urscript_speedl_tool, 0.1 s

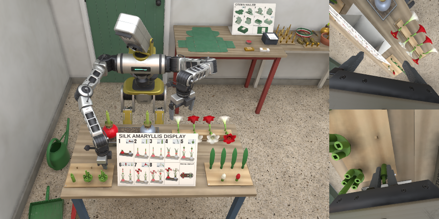R -296 1215 831, 0 100 0, -3 0 100, 16. L 108 874 916, 0 100 0, 81 0 58, 110. Base. Camera 1254, 2 68 73, 100 -3 0

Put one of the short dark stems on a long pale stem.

speedl(in_tool([-0.001, 0.000, -0.034, 0.00, 0.00, 0.00]), a=5) # right
rq_move(254) # right
speedl(in_tool([0.000, 0.000, 0.000, 0.00, 0.00, 0.00]), a=5) # left
rq_move(0) # left
set_base([0.000, 0.000, 0.00])
